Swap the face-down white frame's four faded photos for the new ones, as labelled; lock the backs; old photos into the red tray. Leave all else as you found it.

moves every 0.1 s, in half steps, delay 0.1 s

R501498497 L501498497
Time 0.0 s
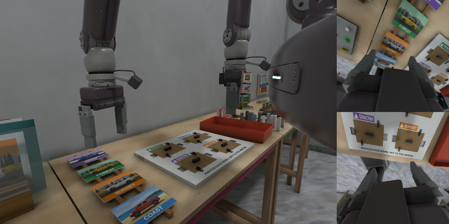C511 R554530396500600500545500589094e559404382 L460538357499600501544500590094e491433316

B502496496
B507487486
B513475472
B518463460
B522453450
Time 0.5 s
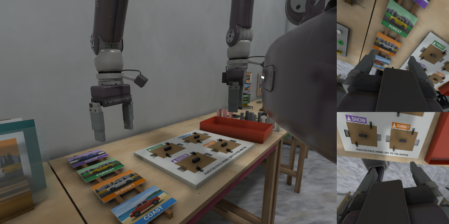C511 R561529407500600501551499586094e566404394 L465538375500600501551499586094e493433333

B524447444
B525445442
B525447444
B522452448
B518461457
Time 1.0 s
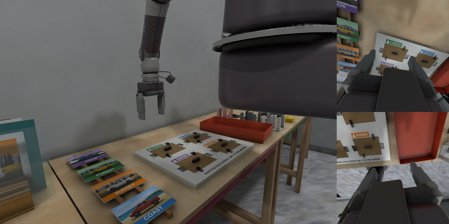C511 R588530439500600500568500573094e589404423 L488538427500600500568500574094e506433378

B514471468
B509484482
hold
hold
hold
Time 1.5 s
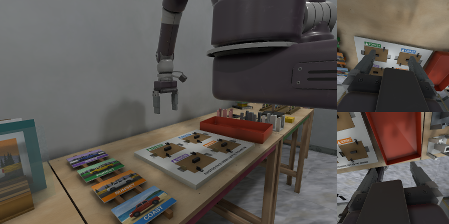C511 R597530445500600500572500569094e597404430 L496538440500600501572500569094e511432391

hold
hold
hold
hold
hold
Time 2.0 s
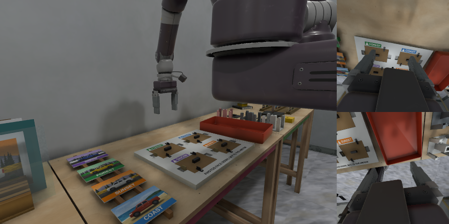C511 R597530446500600500572500569094e597404430 L496538441500600501572500569094e511433391

R486504498500500500460 L504500489500500500460
R469512503500500500460 L510506484500500500460
R441524511500500500460 L516514473500500500460
R419534515500500500461 L522520461500500500460
R404538516 L529526449500500500462
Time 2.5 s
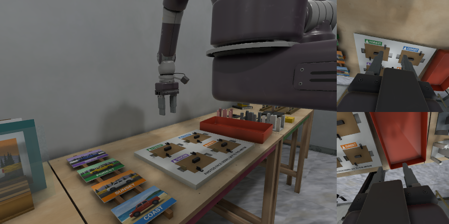C511 R585535448500600500573500569054e588409435 L499541435500600501572500569025e512431390

R399540515 L537528441
R397540516 L540530438
R396540519 L539532436
R396540519 L538532439
R396542519 L538532439
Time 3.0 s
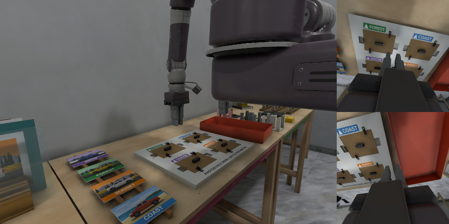C511 R558547454501600500573500569015e566421438 L510550419499600501572500569015e517429389

R397544516 L537532441
R402544516 L534534445499502498500
R414546515 L528534452
R429546513 L526534460
R451542507501498502500 L519532469
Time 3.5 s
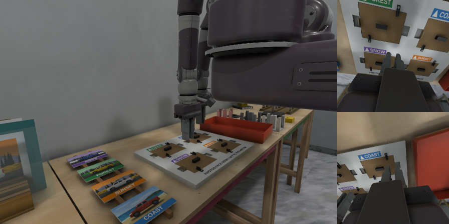C511 R534560458501600500573500569015e551437438 L518560406500600500573500569015e521434391

R469532505 L513528476
R486518502 L509520485
R496506500 L507512490
hold
hold
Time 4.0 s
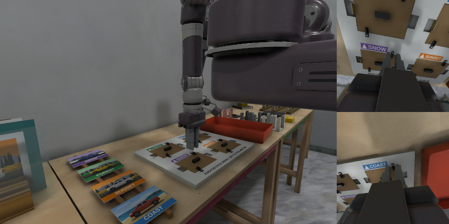C511 R529565459500600500572500569015e548443439 L520565403500600500573500569015e522438392

hold
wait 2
R500496496
hold
L500498496
hold
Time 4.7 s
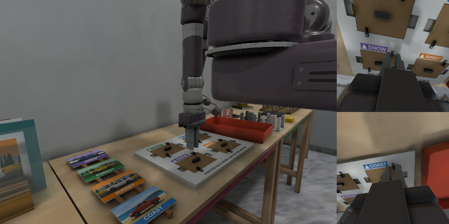C511 R529564459500600500572500569015e548442439 L520565403500600500573500569015e522438392

L499498498
hold
R502504499 L499504498
R502510499502502499500 L499510498
R501516497 L499516498
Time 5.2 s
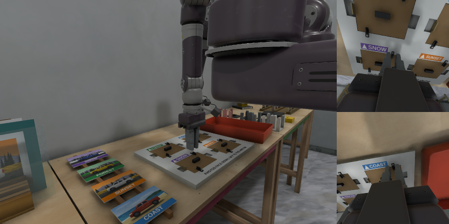C511 R530566459500600500572500569015e548443439 L520566402500600500573500569015e522439392

R499518498 L499516498
R499512498 L499512498
R501506497 Le496506520
L499500498e496502520
Le497500521
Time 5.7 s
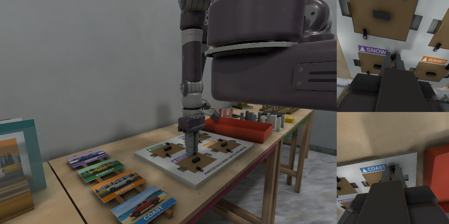C511 R530569459500600501573499569015e547446439 L520569403500600500573500569015e521442394

L501500497
hold
L502498499500500500500
hold
hold
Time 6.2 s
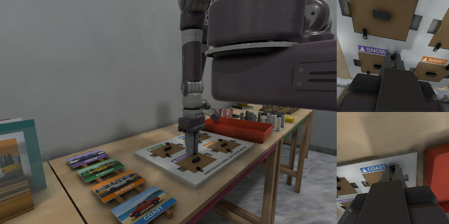C511 R530569459500600501573499569015e547446439 L520569403500600500573500569015e522442394

R500498500500456500485 L499498498500456500485
R503498501498414501500 L500498500500412500500
R503498501498396501500 L503500501500396500500
R503498501500396500500 L503500501501396502500
R501498502501394502500 L501500502501394502500
